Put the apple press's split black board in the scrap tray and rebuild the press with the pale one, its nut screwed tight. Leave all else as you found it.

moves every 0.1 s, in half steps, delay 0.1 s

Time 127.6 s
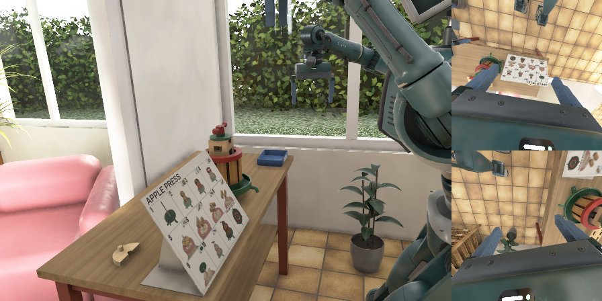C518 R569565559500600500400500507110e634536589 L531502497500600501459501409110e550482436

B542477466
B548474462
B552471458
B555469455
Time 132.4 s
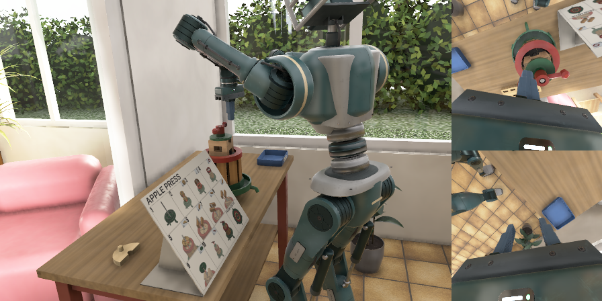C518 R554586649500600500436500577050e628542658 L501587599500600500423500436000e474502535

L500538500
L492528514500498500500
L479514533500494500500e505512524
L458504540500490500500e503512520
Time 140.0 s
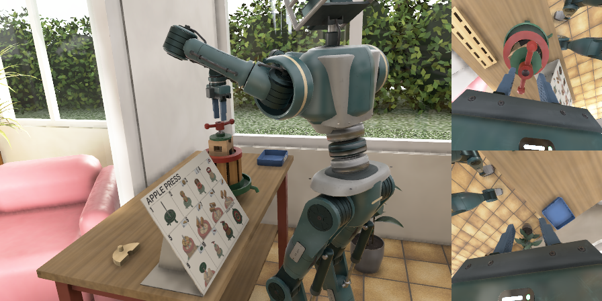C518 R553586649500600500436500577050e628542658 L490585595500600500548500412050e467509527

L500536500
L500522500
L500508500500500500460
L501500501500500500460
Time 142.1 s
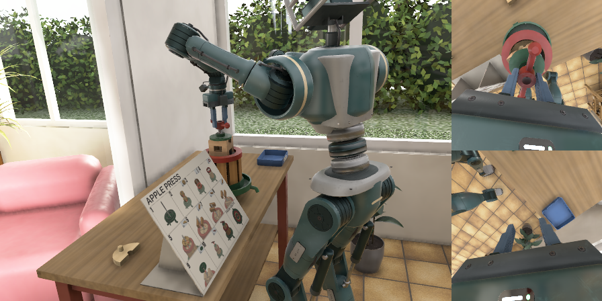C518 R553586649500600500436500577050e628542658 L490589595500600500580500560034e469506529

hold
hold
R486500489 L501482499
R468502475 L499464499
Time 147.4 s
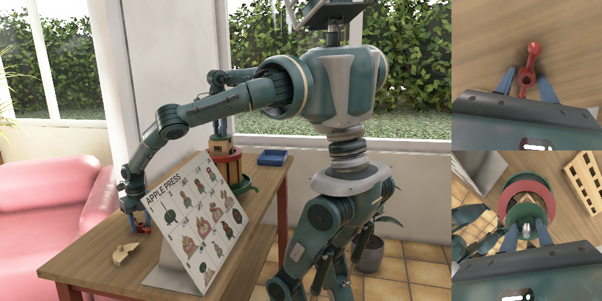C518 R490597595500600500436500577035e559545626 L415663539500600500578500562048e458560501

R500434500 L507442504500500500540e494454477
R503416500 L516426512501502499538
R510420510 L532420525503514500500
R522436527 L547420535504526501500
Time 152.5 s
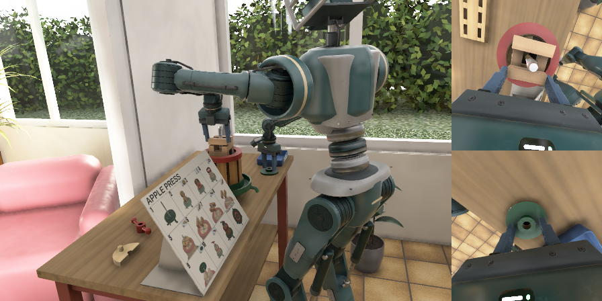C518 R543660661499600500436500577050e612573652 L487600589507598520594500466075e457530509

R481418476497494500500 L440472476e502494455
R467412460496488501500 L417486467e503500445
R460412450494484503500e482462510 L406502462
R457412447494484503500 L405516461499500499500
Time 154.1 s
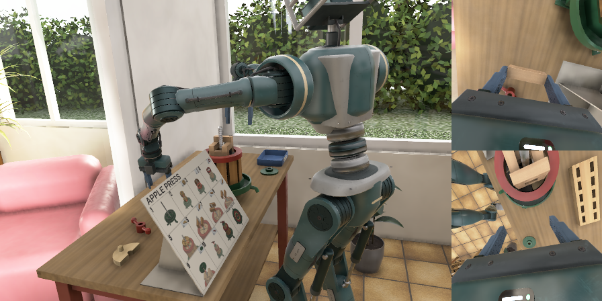C518 R505594614493599484409501542089e578547645 L430642562507598519594500466075e457550496

R438504435494488503500 L459568477
R455504454497492503500 L471548484
R474502475499496504500 L486526492
R490500490500498503500
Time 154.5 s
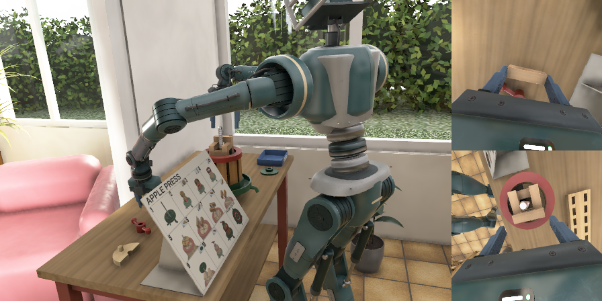C518 R493594601493598481406501535089e567548636 L422655557507598519594500466075e458557501

L497500500
R501500501 L500500500501500499500
hold
hold
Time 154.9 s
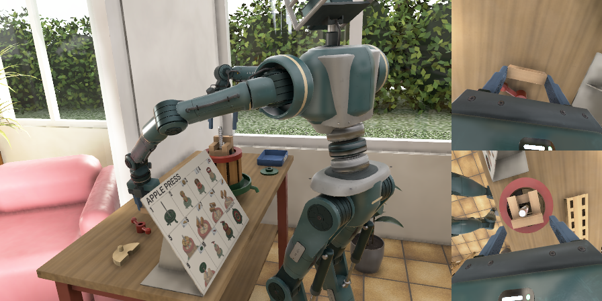C518 R492594601493598481406500535089e567548636 L421656557507598520594500466075e458557501

R500510500 L499516499
R500520500 L499532499
R499532501500498500500 L500538500
R500538500 L500534500
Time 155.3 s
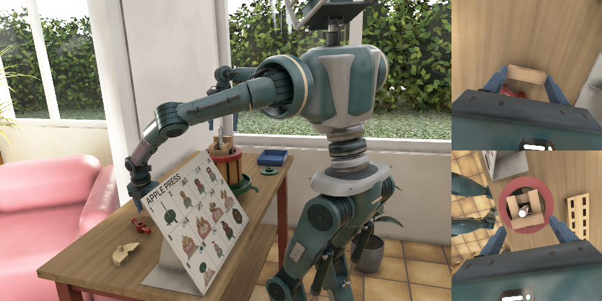C518 R492597601493598481406500535089e567550636 L421660557507598520594500466075e459561503

R500534500 L500522500
R500522500 L500508500
R500512500
R499506499
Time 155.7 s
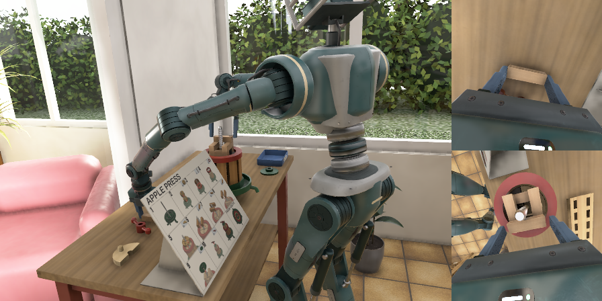C518 R492603601493598481406500534089e568552636 L421664557507598520594501466075e459563504

hold
hold
R499500501500500500460 L500504497499500499515
R499500501500500500460
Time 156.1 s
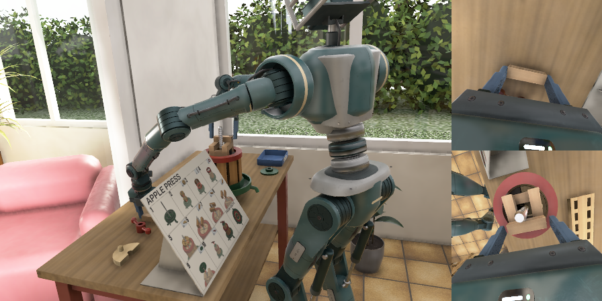C518 R492604601493598481406500534089e568552636 L421664557507598520594501466075e459563504

R500500500500500500460
R500500500500500500460
R501500501500500500490
R500500500500500500490
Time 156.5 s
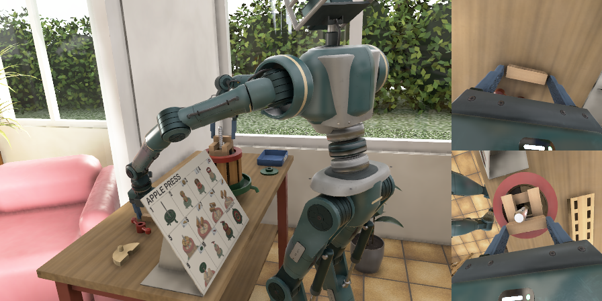C518 R492604601493598481406500534075e568552636 L421664557507598520594500466090e459563505

R500496500500500500490 L500496500
R500484500 L500482500
R503470503 L501464501500500500460
R513464521 L509440503500500500460
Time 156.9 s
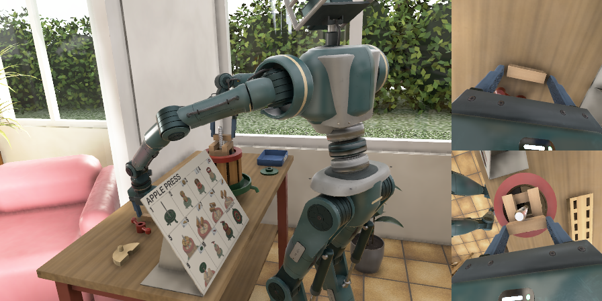C518 R492600601493598481406500534075e568551636 L421660557507598520594500466088e458560503

R528466543 L519420510500500500460
R544478567 L536410521500500500460
R554496583 L550410529500500500466
R555516587 L556412532e500450475
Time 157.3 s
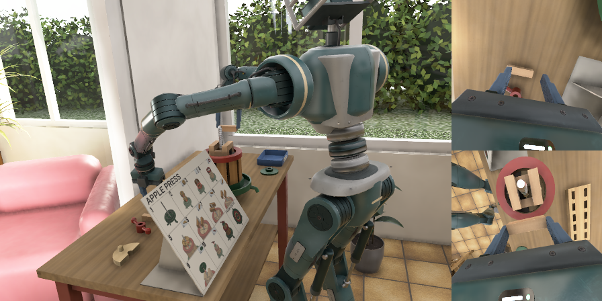C518 R501596615492598481406499534075e578549644 L429641561507598520594501466052e458549494

R554534583 L557412533
R546556573 L557410533
R536574560 L557410533
R528588549 L559412534
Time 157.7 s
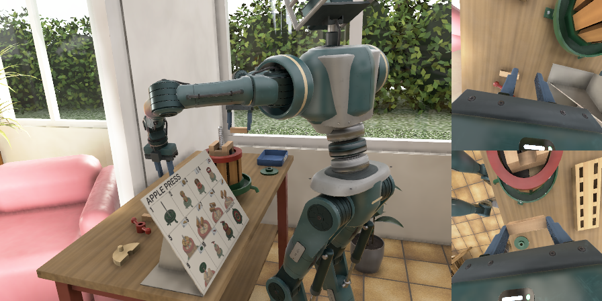C518 R511607631493598480406500534075e590555650 L441621568507598520594501466036e458541490

R523596542 L560414536
R520598536 L566420539
R519598535 L573432543e498468525
R520600534500502500500 L583450550
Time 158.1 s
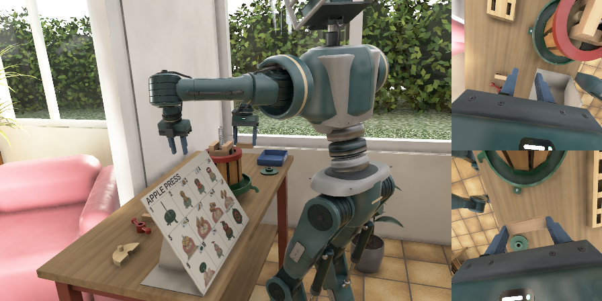C518 R515629639493598480406500534075e594564650 L456604577507598520594500466036e458535492

R520600534 L590468554
R520596534 L591486555500500500500
R516588532503500500500 L587498551
R513568524 L569504538
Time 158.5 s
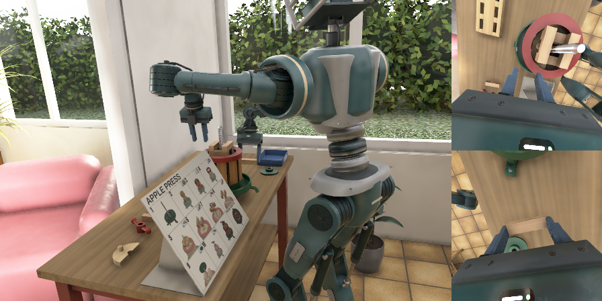C518 R520650646493598480406500534075e595573647 L476600588507598520594500466036e457531505

R509542514 L544504526e502488538
R503520506 L521502512
hold
hold
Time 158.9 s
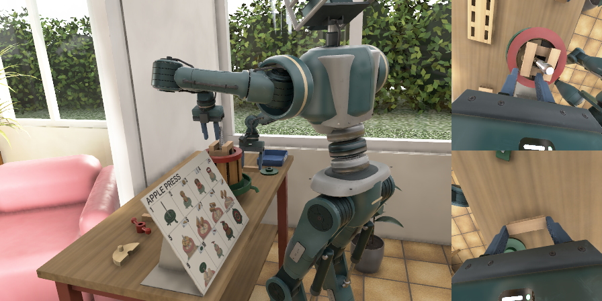C518 R521656648493598481406500534075e594576645 L482600592507598520594500466036e458529510

hold
R501514501 L499518501
R501532501 L499534501
R501540501 L497542500500502500500
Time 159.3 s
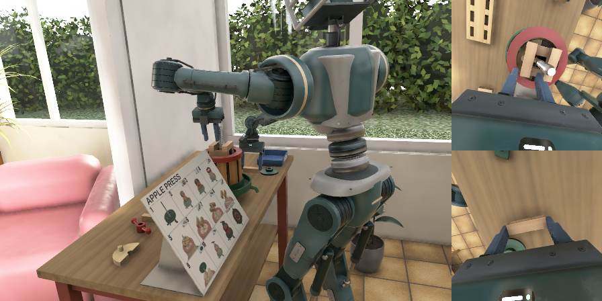C518 R521659648493598481406500534075e593577644 L482604592507598520594500466036e457531511

R499534501 L497538500
R500522500 L500524500
L500508500
L500502500
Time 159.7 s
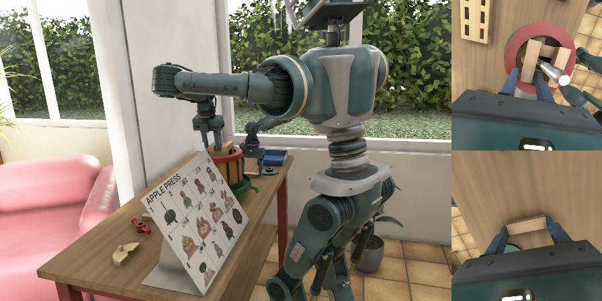C518 R521664649493598481406500535075e592579642 L481609592507598520594500465036e457533512

hold
R500504500500500500515 L499500501500500500464
hold
hold
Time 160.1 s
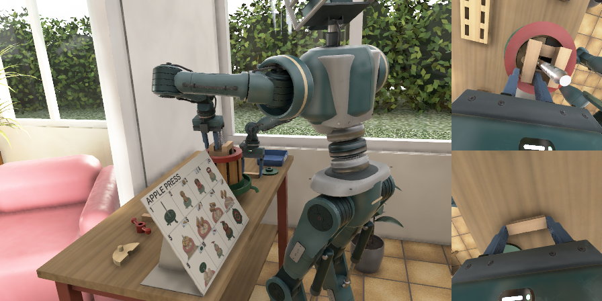C518 R521664649493598480406500535086e592580642 L481609592507598520594500465022e457533512

R500500500
R500496500 L500496500
R500484500 L501482499
R500466500500500500460 L500468494
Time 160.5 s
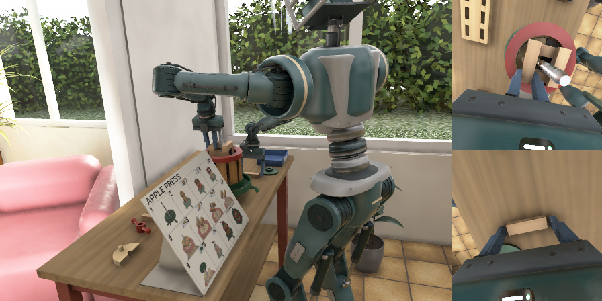C518 R521663649493598481406500534090e592579643 L481608592507598520594500465021e457533511

R499442496500500500460 L492464473
R496424490500500500460 L478468451
R488412480500500500460 L458482440
R483408469500500500467 L438496443
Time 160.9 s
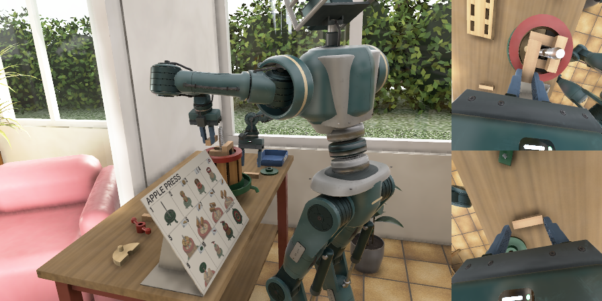C518 R520647646493598481406500535059e596572648 L476601583507598520594500466021e457532499

R478404465 L417504470e505504460
R477404464 L404512496
R478404465 L405536503
R480406464 L415562496
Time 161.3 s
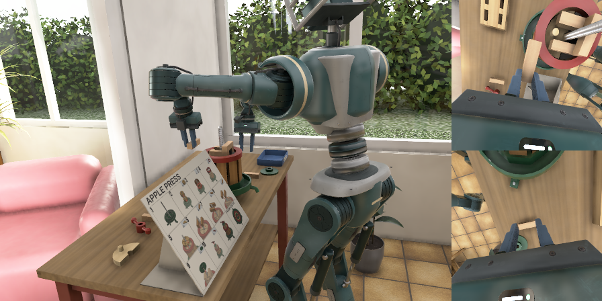C518 R515626639492598481406499535035e594563650 L457605579508598520594500465021e458534495

R478406459497500500500 L429580487
R475408454 L442590483
R472420442 L449596481500498500500
R469434428 L453596480
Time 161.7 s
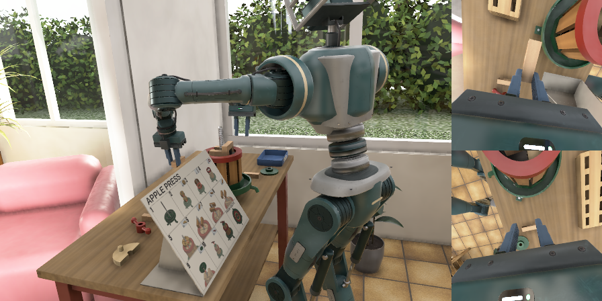C518 R510606628492598481406499535035e589555650 L443624576508598520594499466021e457542498

R466454417 L453596480e499534521
R465472410 L454596481
R465492407 L454594481
R466504411 L457590481
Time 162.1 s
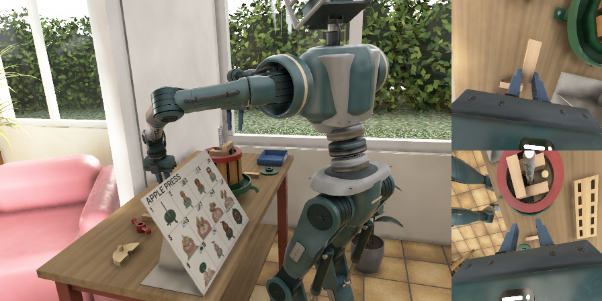C518 R502600609492598481406500535035e578551644 L432645571508598520594499466021e457551504

R475504434 L469568486
R485502458 L480544492
R494502480 L490518496
R498502493 L497504500
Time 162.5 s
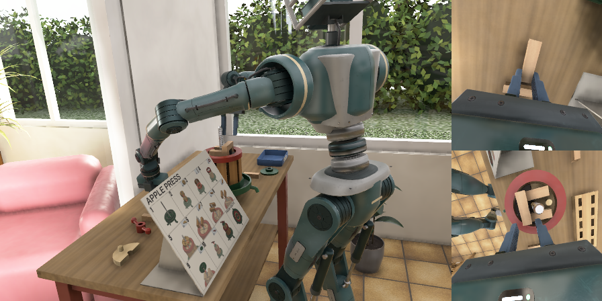C518 R498600598492598481406500535035e572552639 L427656569507598520594500466021e458558507

L500500500
hold
hold
hold
R500518500 L500514500
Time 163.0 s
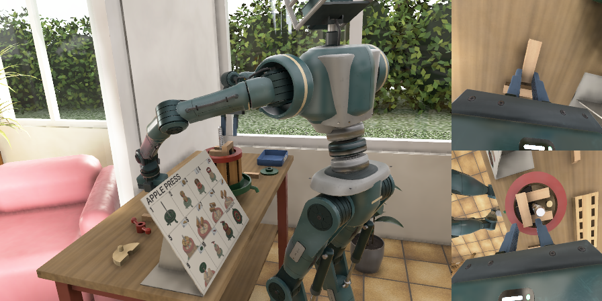C518 R498600598492598481406500535035e572552639 L427656569507598520594500466021e458558507

R500534500500498500500 L500530500
R497542500 L500538500
R497540500500498500500 L500534500
R500526500 L500520500
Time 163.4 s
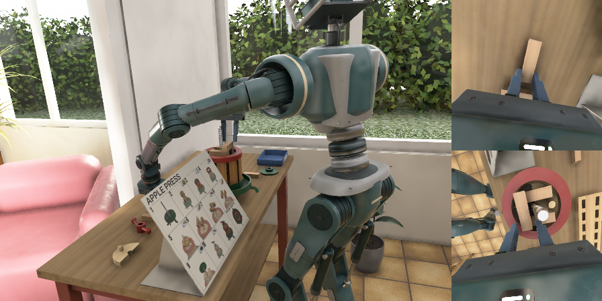C518 R498609598493598480406500534035e572556639 L427663569507598520594500467021e459563510

L500506500
R500500500 L500500500
R500500500500500500464 L500502500500500500515
hold
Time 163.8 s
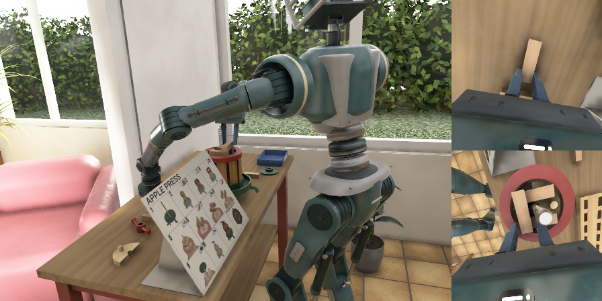C518 R498610598493598480406500533030e572556638 L427664569507598520594500466026e459564511

L500500500
hold
R500498500 L500496500
R500484500 L500484500
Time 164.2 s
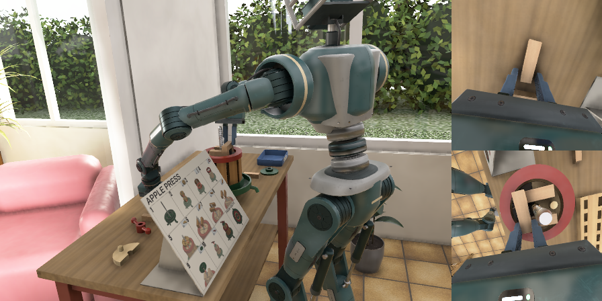C518 R498610598493598480406500533021e572556638 L427664569507598520594500467036e459564511

R501468504 L501466499500500500540
R510462524 L504440501500500500540
R519466546 L513422504500500500540
R537480569 L529412514500500500540e490442470
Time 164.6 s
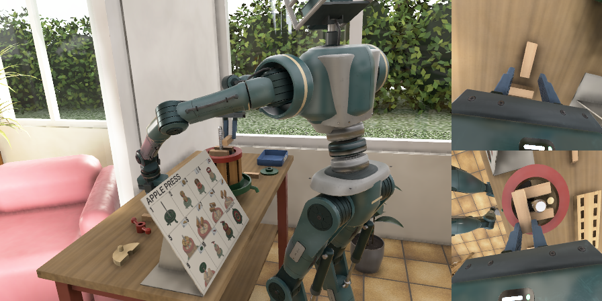C518 R500603603493598480406500533021e575553642 L429652569507598520594500466059e457556505

R552494578 L543410519e492444473
R570508571 L547408520e497450475
R579520557 L548406522
R574544547501500499500 L550406520
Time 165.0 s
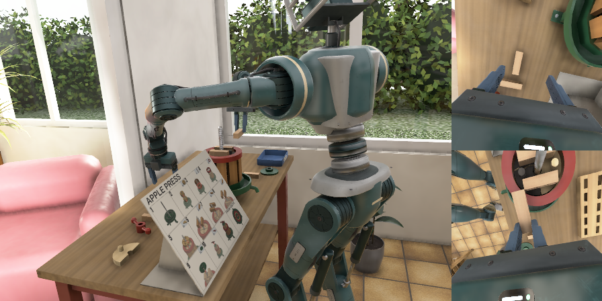C518 R514604619492598480406499534021e591554651 L439631574507598520594501467090e457544499

R563568544 L550408520
R550584540 L553412523
R543590539500502500500 L561418526
R540592536 L573430528e502468507
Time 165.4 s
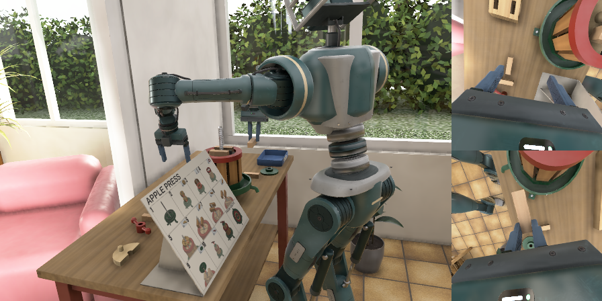C518 R526621628493598480406500534021e604562654 L451612579507598520594500467090e457537496

R539592538 L584446528e500470517
R539592538 L594466527e500474528
R539592538 L599484527e499484535
R539590535 L599498527500500500500
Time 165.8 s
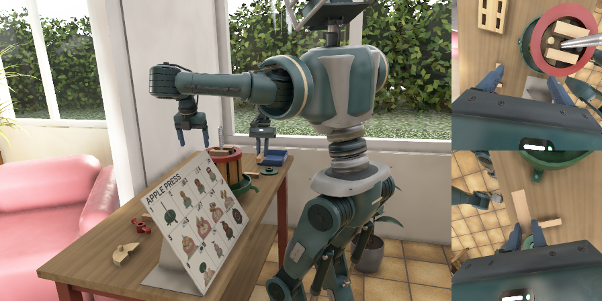C518 R535641636493598480406500534021e612570653 L471603585507598520594500467090e457531501

R535582533 L595504525
R526562525501502499500 L574504519
R517540517 L545502511
R507518507 L520502505
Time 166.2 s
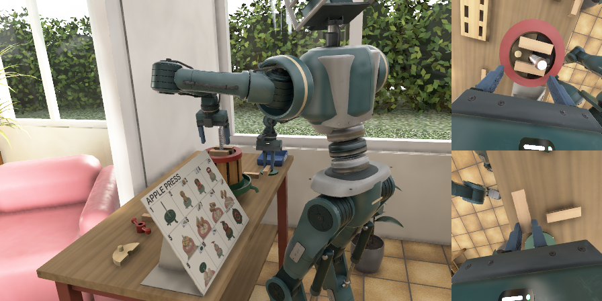C518 R541656641493598480406500535021e615575651 L487604589507598520594500467090e457530510

hold
hold
hold
R500514500 L500508500
R500530500 L500520500
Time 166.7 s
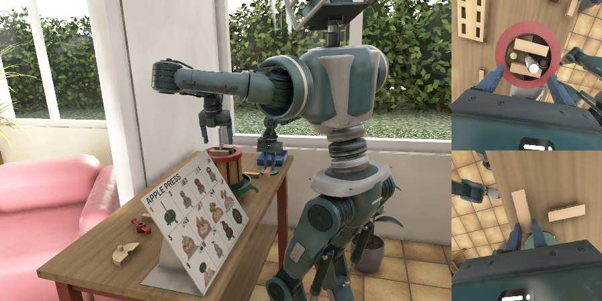C518 R541656641493598481406500535021e615575651 L488604589507598520594500466090e457531511

R500538500 L500532500500502500500
R499534501 L499538501
R500522500 L500532500500502500500
L500524500e500502508
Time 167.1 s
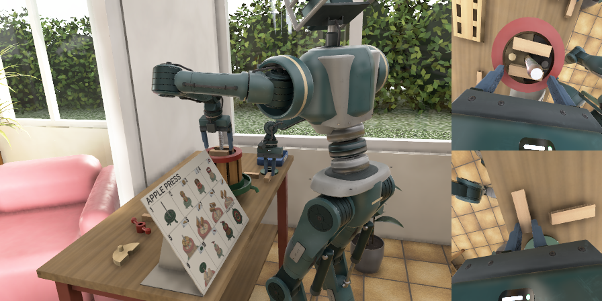C518 R541664641493598480406501535021e614579649 L488611589507598520594500466090e457534512

L500512500e502496507
L499504501e501498504
Le500502500
hold
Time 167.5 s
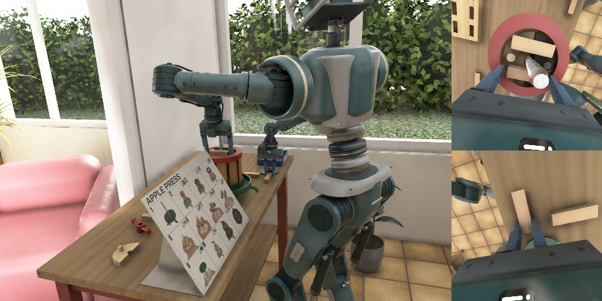C518 R541664641493598480406500535021e614579649 L488614589507598520594500465090e457534513

hold
R500502500500500500515 L500500500500500500460
L500500500500500500460
L500500500500500500460
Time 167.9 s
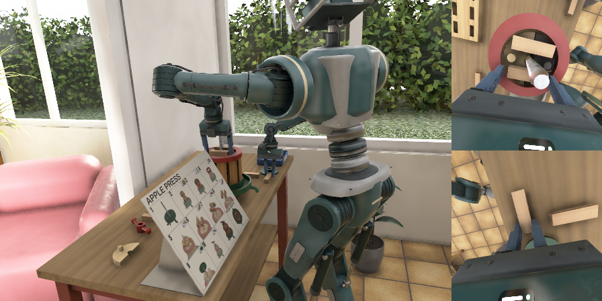C518 R541664641493598480406500535026e614579649 L488614589507598520594500465084e457534513

L500500500500500500460
L500500500500500500490
L500500500500500500490
R500496500 L500498500500500500490
R500484500 L500484500
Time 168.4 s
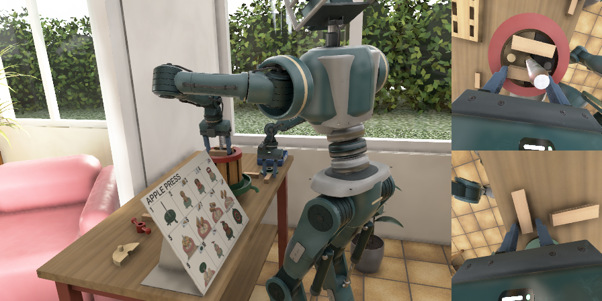C518 R541664641493598480406500535036e614579649 L488614589507598520594500465075e457534513

R499466501500500500540 L494468500
R494442497500500500540 L473462502
R488422489500500500540 L446468504
R477414478500500500540 L421480507
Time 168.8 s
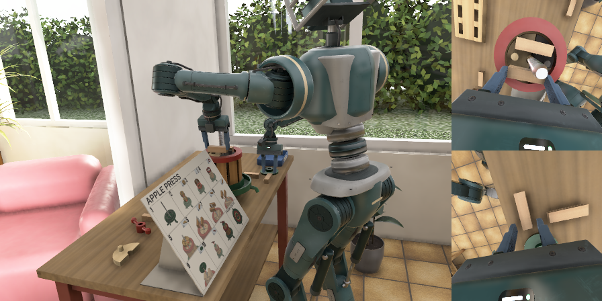C518 R540655641493598481406500535050e615574652 L484607590507598520594500465075e457532509

R465412467500500500536e480464512 L401496510
R458410463e469462509 L394510509
R457408461e466466506 L397524509
R458410460e462464505 L410546507
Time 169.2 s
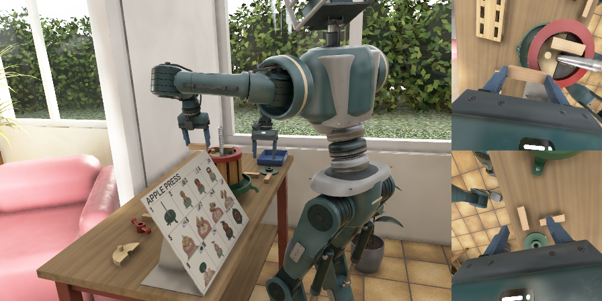C518 R533635634493598481406500535086e610566654 L462607592508598520594500465075e457534508

R460412461 L422568506500498500500
R455412460 L441586501
R451416456 L459598499
R443428450 L467604499
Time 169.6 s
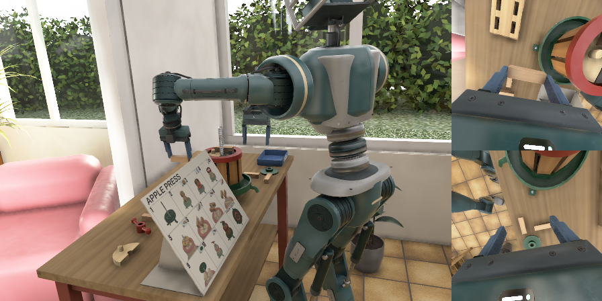C518 R523615625493598481406500535090e599558653 L447623592508598520594499466075e457543514

R433442446 L472604498
R424462440499498501500 L473604496
R418480438 L476596499e513552532
R418494438 L483574500e512540531
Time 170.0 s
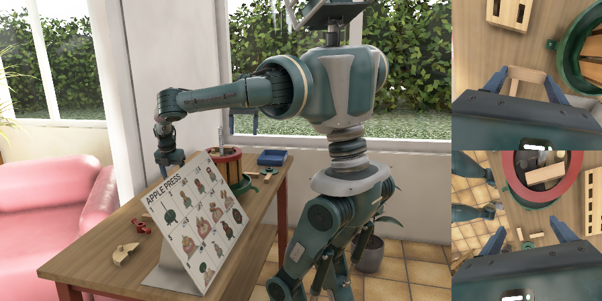C518 R508604613493598481406500534090e581554646 L440646592508598519594499466075e459556521

R423502442 L489546500
R440504456 L496522499
R463502472
R483502489
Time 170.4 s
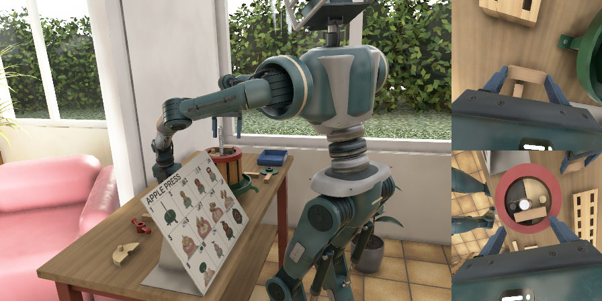C518 R493604601493598481406500534090e568553636 L438655592507598520594500466075e460560523

L500500500
hold
L500500500500498500500
R500500500
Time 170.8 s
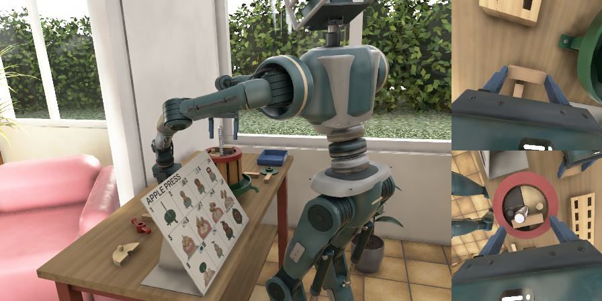C518 R492604601492598481406500534090e568553636 L438655592507598520594500466075e460560523

hold
R500504500 L500502500
R500518500499500499500 L500516500
R499534501 L501532501
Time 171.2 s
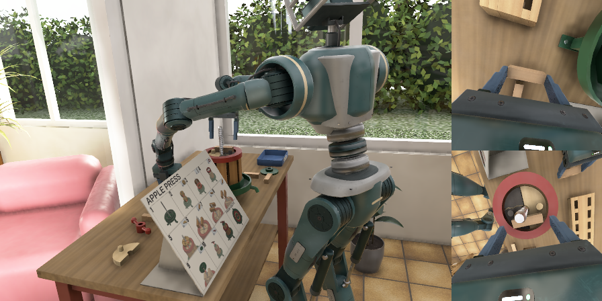C518 R492605601492598481406500534090e568554635 L438655592507598520594500467075e460561524

R499542501500498500500 L501538501
R500540500 L500534500
R500524500 L500522500
R500510500500500500460 L500508500500500500515
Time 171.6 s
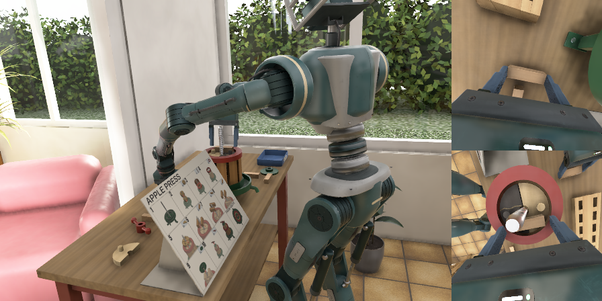C518 R492613601493598480406500534090e568558635 L438663592507598520594500467075e462565526

R499502501500500500460
R499500501500500500460
R500500500500500500460
R500500500500500500490
